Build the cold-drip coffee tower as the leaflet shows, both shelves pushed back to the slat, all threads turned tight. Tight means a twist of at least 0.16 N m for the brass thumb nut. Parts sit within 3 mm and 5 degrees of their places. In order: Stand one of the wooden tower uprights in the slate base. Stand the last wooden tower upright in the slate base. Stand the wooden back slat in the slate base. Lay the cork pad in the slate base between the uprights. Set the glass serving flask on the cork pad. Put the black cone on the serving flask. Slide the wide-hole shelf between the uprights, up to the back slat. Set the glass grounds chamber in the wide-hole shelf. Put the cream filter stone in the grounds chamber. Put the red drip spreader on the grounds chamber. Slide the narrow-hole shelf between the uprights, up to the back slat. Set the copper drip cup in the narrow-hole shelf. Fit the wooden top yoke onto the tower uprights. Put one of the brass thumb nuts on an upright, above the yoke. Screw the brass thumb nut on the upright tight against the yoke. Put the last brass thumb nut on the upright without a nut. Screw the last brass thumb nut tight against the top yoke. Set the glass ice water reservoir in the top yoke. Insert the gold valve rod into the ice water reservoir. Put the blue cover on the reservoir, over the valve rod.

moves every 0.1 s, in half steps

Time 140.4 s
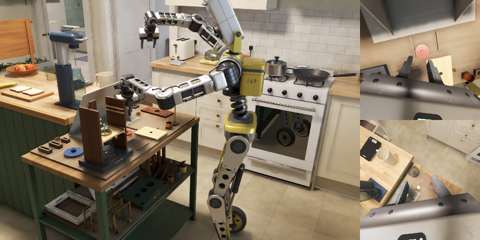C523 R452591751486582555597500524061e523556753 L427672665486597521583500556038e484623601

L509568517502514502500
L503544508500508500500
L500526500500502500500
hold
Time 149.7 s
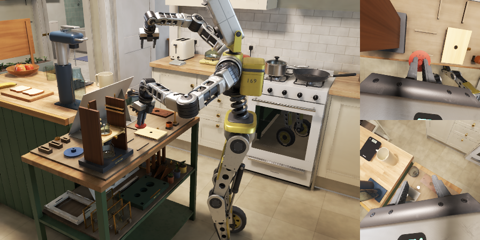C523 R452591751486582555597500524061e523556753 L451664626478596515559501581013e509614560

L497430415500498498500
L470432409500494498500
L453432404500492500500
L449432403500492500500
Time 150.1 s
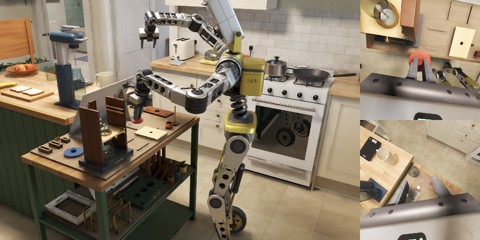C523 R452592751486582555597500524061e523556753 L448647605478597514556500583013e516607553

L448434407500490500500
L445440419500492500500
L441456446498494500500
L436474475498494500500
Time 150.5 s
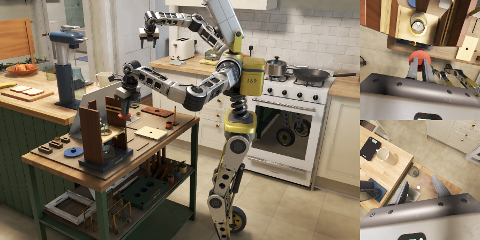C523 R452591751486582555597500524061e523555753 L437635588478597514552500586013e512605556

L429494509
L426508531
L425516542e442498557
L430518543
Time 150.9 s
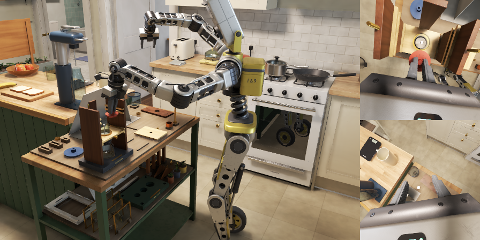C523 R452592751486582555597500524061e523555753 L422635593479597513550499586013e499606567

L443522535
L457526527
L476526514
L489522506
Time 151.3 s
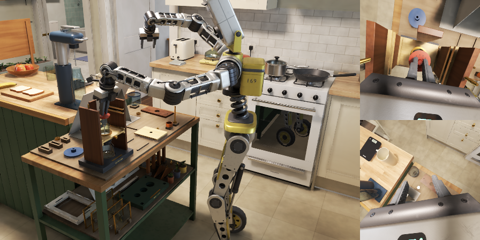C523 R452592751486582555597500524061e523555753 L412640598478597513550500586013e492606575

L498516502500500502500
L500508502
hold
hold
hold
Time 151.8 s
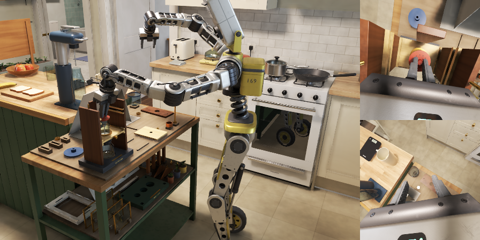C523 R452591751486582555597500524061e523556753 L412642598477597513550500586013e493607575

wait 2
L500502500
L502508500
L502512498
L502510498
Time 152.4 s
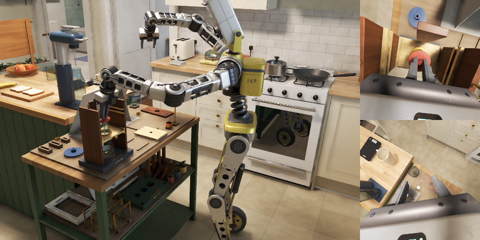C523 R452591751486582555597500524061e523556753 L412644598477597513550500586013e493608574

L500510500
L500512502
L500512500
L500512500
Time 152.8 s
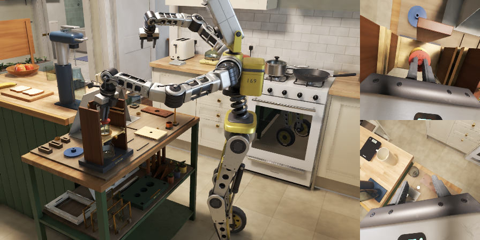C523 R452592751486582555597500524061e523556753 L413646598477597513550500586013e493609574

L500512500
L500508500
hold
hold
L500502500500500500517
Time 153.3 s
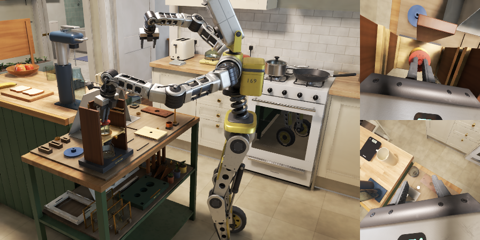C523 R452591751486582555597500524061e523556753 L413648598477596513550500586013e494610574

hold
hold
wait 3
L500492500
L500482500
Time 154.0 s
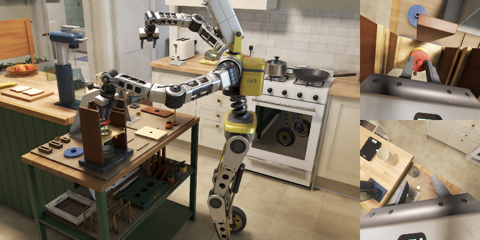C523 R452591751486582555597500524061e523556753 L413648598477597513550500586030e494610574

L504464497
L513454492
L535452479
L562458466
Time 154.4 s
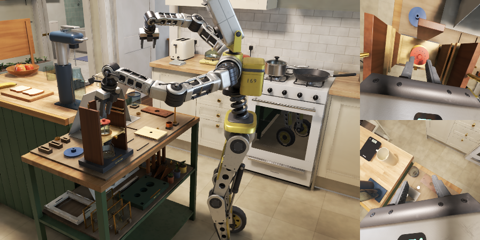C523 R452592751486582555597500524061e523556753 L416639596477596513550500586030e495607571

L587470459500496498500
L602482464499490496500
L603492497499474494500e570490441
L597500538497460492500e545488465
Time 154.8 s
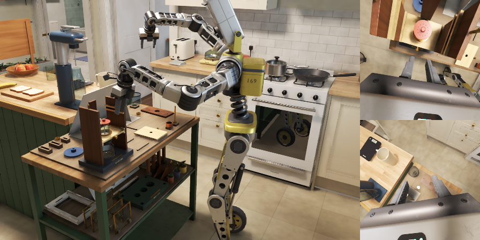C523 R452591751486582555597500524061e523556753 L436634590477597510542501591030e510605557

L586512576498448488500
L571526598498442486500
L555542611500442488500
L542554617500446490503
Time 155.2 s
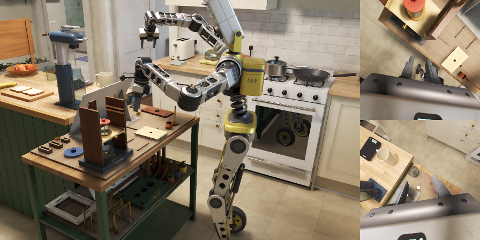C523 R452591751486582555597500524061e523555753 L451639609482598500504500600030e508607559

L534562616500448490500
L530564617503450491500
L530564619503450491500e443532579
L530564619503450491500e447520581
